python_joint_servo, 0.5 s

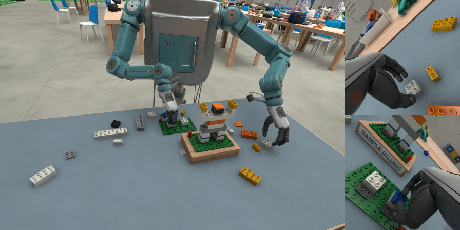R joints 41 15 -63 103 13 -77 42, 452 11 34, 1 0 -100, 91 41 1, 8, tips 18 31 106, 18 62 107, 6 45 63. L joints 33 62 -42 100 30 -64 65, 504 431 46, 0 0 -100, -89 -46 0, 41, tips 15 -19 124, 24 -74 125, 7 -74 125. Torso joints 320. Base. Camera 1096 63 524, -82 -6 -57, -11 99 6
right.servo_j([0.712, 0.259, -1.092, 1.800, 0.219, -1.340, 0.742])
right.gripper.move(0.008)
right.move_thumb(0.018, 0.031, 0.106)
right.move_index(0.018, 0.062, 0.107)
right.move_middle(0.006, 0.045, 0.063)
left.servo_j([0.570, 1.088, -0.726, 1.745, 0.519, -1.114, 1.135])
left.gripper.move(0.041)
left.move_thumb(0.015, -0.019, 0.124)
left.move_index(0.024, -0.074, 0.125)
left.move_middle(0.007, -0.074, 0.125)
torso.move(0.320)
base.move(0.000, 0.000, 0.000)

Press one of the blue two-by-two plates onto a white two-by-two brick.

right.servo_j([0.720, 0.262, -1.096, 1.810, 0.230, -1.352, 0.742])
right.gripper.move(0.014)
right.move_thumb(0.017, 0.026, 0.106)
right.move_index(0.017, 0.067, 0.107)
left.servo_j([0.570, 1.089, -0.725, 1.746, 0.520, -1.115, 1.134])
left.gripper.move(0.040)
left.move_index(0.024, -0.075, 0.125)
